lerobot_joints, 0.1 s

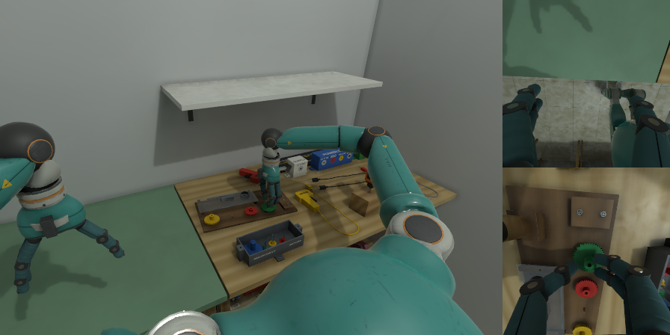R joints 131 66 -93 90 -75 82 50, 584 -192 53, 1 1 -100, -100 0 -1, 22, tips 0 -20 145, 12 19 147, -12 19 146. L joints 155 112 -86 121 -60 112 -44, 361 361 221, 0 0 -100, 0 -100 0, 126, tips 0 75 145, 12 -74 147, -12 -74 147. Torso joints 292. Base. Camera -94 239 617, 78 -41 -48, -46 -89 2
{"right_j1.pos": 131.2, "right_j2.pos": 66.2, "right_j3.pos": -93.1, "right_j4.pos": 89.8, "right_j5.pos": -74.9, "right_j6.pos": 81.9, "right_j7.pos": 49.7, "right_grip.pos": 18, "right_thumb_x.pos": 0.0, "right_thumb_y.pos": -20.4, "right_thumb_z.pos": 145.5, "right_index_x.pos": 11.5, "right_index_y.pos": 18.9, "right_index_z.pos": 146.6, "right_middle_x.pos": -11.5, "right_middle_y.pos": 19.1, "right_middle_z.pos": 146.5, "left_j1.pos": 155.1, "left_j2.pos": 111.8, "left_j3.pos": -86.4, "left_j4.pos": 120.9, "left_j5.pos": -59.7, "left_j6.pos": 112.1, "left_j7.pos": -43.5, "left_grip.pos": 100, "left_thumb_x.pos": 0.0, "left_thumb_y.pos": 75.1, "left_thumb_z.pos": 145.4, "left_index_x.pos": 11.5, "left_index_y.pos": -74.1, "left_index_z.pos": 146.5, "left_middle_x.pos": -11.5, "left_middle_y.pos": -74.1, "left_middle_z.pos": 146.5, "t1.pos": 292.3, "forward.pos": 0.0, "left.pos": 0.0, "turn_left.pos": 0.0}

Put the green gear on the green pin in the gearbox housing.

{"right_j1.pos": 130.1, "right_j2.pos": 66.1, "right_j3.pos": -93.3, "right_j4.pos": 90.1, "right_j5.pos": -75.6, "right_j6.pos": 80.7, "right_j7.pos": 50.0, "right_grip.pos": 18, "right_thumb_x.pos": 0.0, "right_thumb_y.pos": -19.9, "right_thumb_z.pos": 145.3, "right_index_x.pos": 11.5, "right_index_y.pos": 19.0, "right_index_z.pos": 146.6, "right_middle_x.pos": -11.5, "right_middle_y.pos": 18.7, "right_middle_z.pos": 146.2, "left_j1.pos": 155.1, "left_j2.pos": 111.8, "left_j3.pos": -86.4, "left_j4.pos": 121.0, "left_j5.pos": -59.7, "left_j6.pos": 112.1, "left_j7.pos": -43.5, "left_grip.pos": 100, "left_thumb_x.pos": 0.0, "left_thumb_y.pos": 75.1, "left_thumb_z.pos": 145.4, "left_index_x.pos": 11.5, "left_index_y.pos": -74.1, "left_index_z.pos": 146.5, "left_middle_x.pos": -11.5, "left_middle_y.pos": -74.1, "left_middle_z.pos": 146.5, "t1.pos": 292.3, "forward.pos": -0.1, "left.pos": 0.0, "turn_left.pos": 0.0}
